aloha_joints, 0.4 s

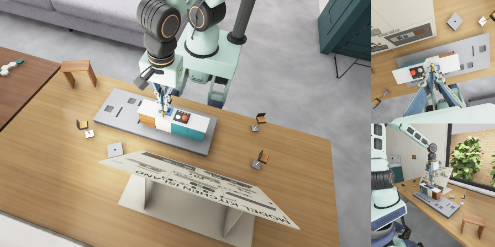R joints -62 20 -77 121 24 57 -27, 400 -33 166, 0 1 -100, -1 -100 -1, 3. Torso joints 342. Base. Camera 760 115 679, -52 -10 -85, -29 96 6
[-1.084, 0.346, -1.352, 2.115, 0.413, 0.992, -0.478, 0.02, 0.342, 0.000, 0.000, 0.000]

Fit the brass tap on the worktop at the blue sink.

[-1.066, 0.353, -1.334, 2.124, 0.426, 0.977, -0.488, 0.00, 0.342, 0.000, 0.000, 0.000]
